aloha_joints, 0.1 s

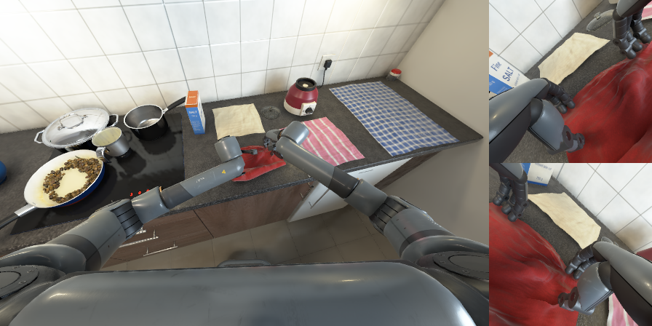R joints 27 38 -44 95 28 -55 32, 620 -139 917, 1 1 -100, 94 33 2, 36, tips 17 22 123, 26 74 125, 6 76 124, -15 73 121. L joints 32 25 -58 94 4 -76 73, 581 34 917, 2 0 -100, -99 -11 -2, 48, tips 17 -16 123, 26 -79 124, 6 -81 124, -15 -78 121. Torso joints 776. Base. Head -2 55. Camera 121 -2 1520, 57 -2 -82, -3 -100 0
[0.562, 0.442, -1.013, 1.644, 0.068, -1.318, 1.280, 0.50, 0.017, -0.016, 0.123, 0.026, -0.079, 0.124, 0.006, -0.081, 0.124, -0.015, -0.078, 0.121, 0.475, 0.664, -0.767, 1.655, 0.483, -0.953, 0.550, 0.38, 0.017, 0.022, 0.123, 0.026, 0.074, 0.125, 0.006, 0.076, 0.124, -0.015, 0.073, 0.121, 0.776, 0.000, 0.000, 0.000, -0.033, 0.961]

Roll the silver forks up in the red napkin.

[0.559, 0.442, -1.014, 1.645, 0.065, -1.318, 1.282, 0.16, 0.019, -0.041, 0.118, 0.025, -0.065, 0.122, 0.006, -0.073, 0.122, -0.015, -0.075, 0.121, 0.469, 0.666, -0.766, 1.659, 0.480, -0.949, 0.551, 0.08, 0.019, 0.043, 0.118, 0.025, 0.062, 0.123, 0.006, 0.069, 0.123, -0.015, 0.069, 0.121, 0.776, 0.000, 0.000, 0.000, -0.033, 0.961]
